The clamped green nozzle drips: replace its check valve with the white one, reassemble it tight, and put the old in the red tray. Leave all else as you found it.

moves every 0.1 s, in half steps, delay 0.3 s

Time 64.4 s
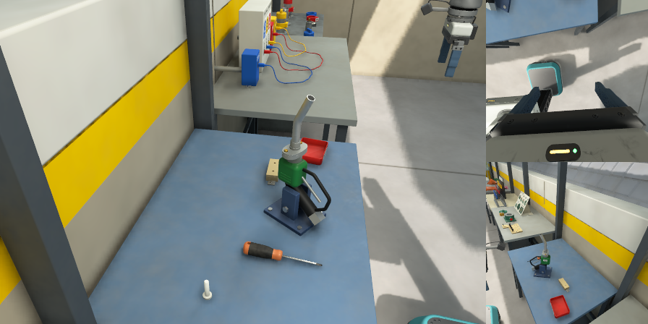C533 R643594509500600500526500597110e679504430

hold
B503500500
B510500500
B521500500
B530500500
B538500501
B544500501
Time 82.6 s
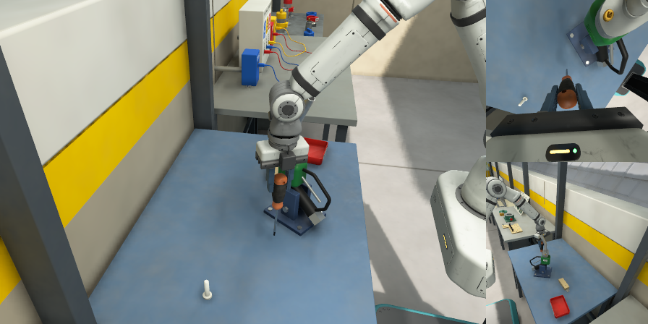C533 R522641433500600502596499526033e590519427

hold
hold
R501476502500504500500
R503452507500510502500
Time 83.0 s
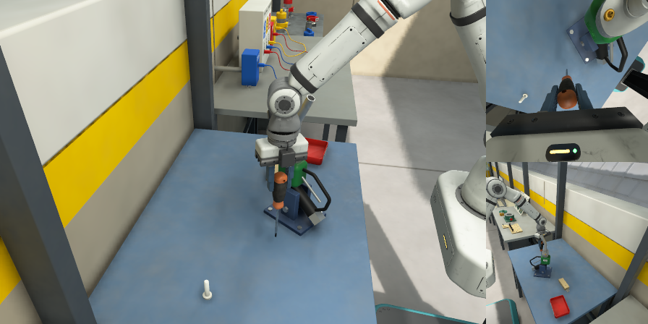C533 R522641433501600500596499526033e590519427

R502426517500534502500
R503414530500558500500
R501406539500580500500
R502404544500590500500
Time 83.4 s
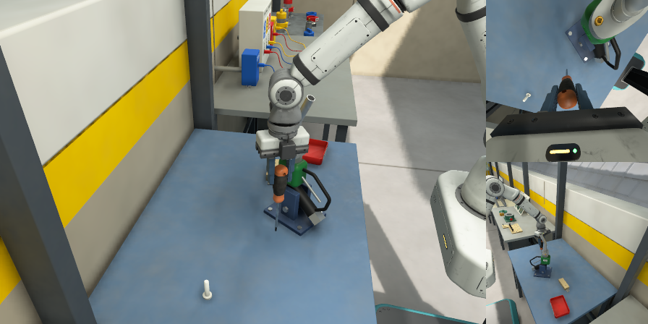C533 R523632435500600500599500516033e595515427

R502404546500596500500
R502404546500598500500
R500406545500598500500
R500406545500596500500
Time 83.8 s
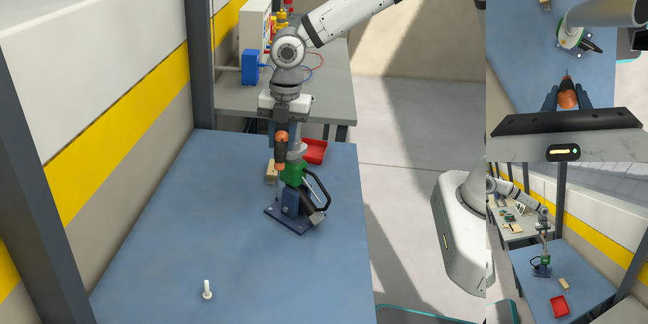C533 R523612443500600500590500456033e604511429

R500406545500594500500
R502412546500592500500
R513436542500576500500
R524462538500556500500
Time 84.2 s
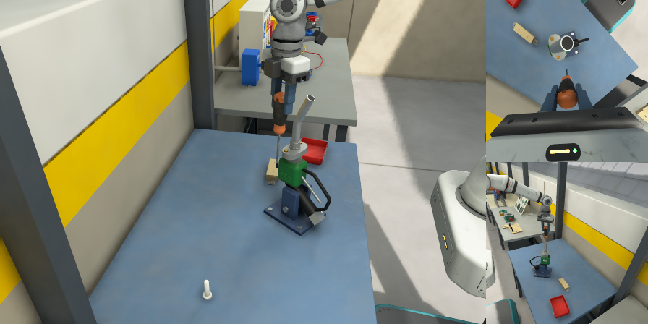C533 R523593453500600500540500409033e610509431

R530490532500532500500
R528506521
R518510510
R507504504500500500500
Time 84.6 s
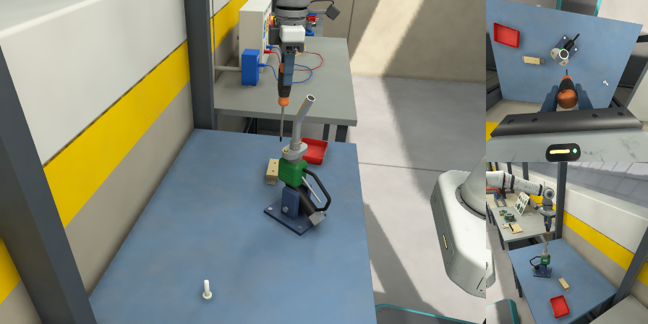C533 R527584461500600500499500400033e614507432

hold
hold
hold
hold
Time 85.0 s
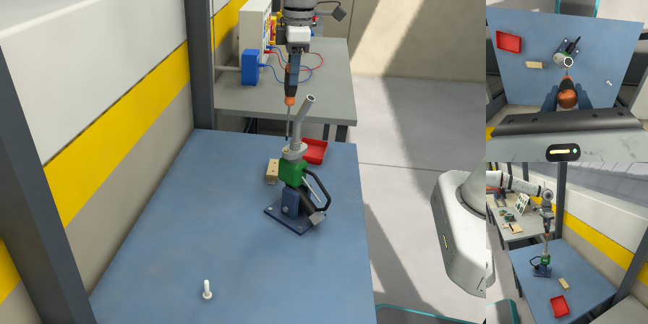C533 R529585462500600500498500400033e615507432

hold
R500506498
R503518497
R503528497
R500528498
R500524498
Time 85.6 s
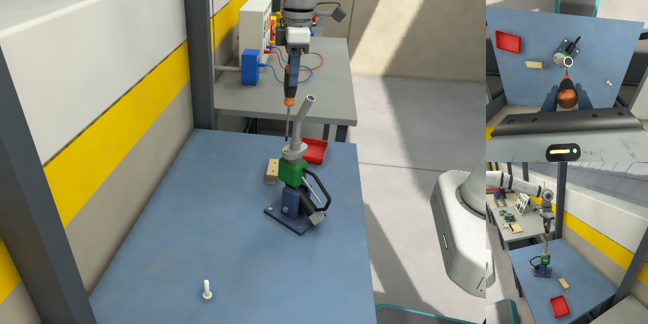C533 R529587462500600500498500400033e615507432

R500520498
R500514500
R500510500
R499510498500492498500
